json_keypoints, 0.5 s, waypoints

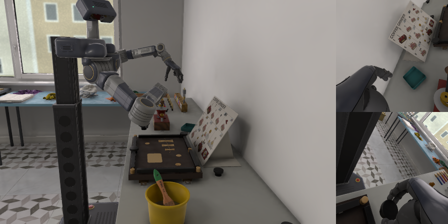R 287 -21 113, 1 1 -100, -63 78 1, 36, tips 15 20 124, 24 71 125, 6 71 125, -10 43 56, -22 42 51. L 489 341 309, 0 0 -100, -76 65 0, 96, tips 15 12 123, 24 -106 124, 6 -107 125, -10 -41 66, -22 -39 60. Base. Camera 279 -1375 555, 10 96 -26, 99 -10 2
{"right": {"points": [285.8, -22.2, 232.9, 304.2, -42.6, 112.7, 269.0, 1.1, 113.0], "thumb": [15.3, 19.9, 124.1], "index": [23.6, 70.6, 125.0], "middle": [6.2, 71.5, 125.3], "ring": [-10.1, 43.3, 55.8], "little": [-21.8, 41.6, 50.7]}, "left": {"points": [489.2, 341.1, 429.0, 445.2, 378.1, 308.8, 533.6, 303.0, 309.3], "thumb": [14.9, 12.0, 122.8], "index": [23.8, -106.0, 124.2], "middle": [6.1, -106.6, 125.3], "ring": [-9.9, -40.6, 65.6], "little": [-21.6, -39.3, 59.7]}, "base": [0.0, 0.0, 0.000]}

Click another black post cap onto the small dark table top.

{"right": {"points": [240.0, -47.0, 217.5, 255.8, -60.1, 97.5, 225.1, -32.0, 97.6], "thumb": [17.1, 48.8, 115.3], "index": [21.8, 56.7, 121.7], "middle": [5.5, 56.4, 120.3], "ring": [-10.2, 43.6, 55.6], "little": [-21.4, 41.6, 50.7]}, "left": {"points": [489.4, 341.3, 428.9, 445.4, 378.3, 308.6, 533.8, 303.3, 309.1], "thumb": [14.9, 11.9, 122.8], "index": [23.7, -106.2, 124.5], "ring": [-10.0, -40.6, 65.2], "little": [-21.0, -39.3, 59.2]}, "base": [-0.2, -0.4, 0.000]}
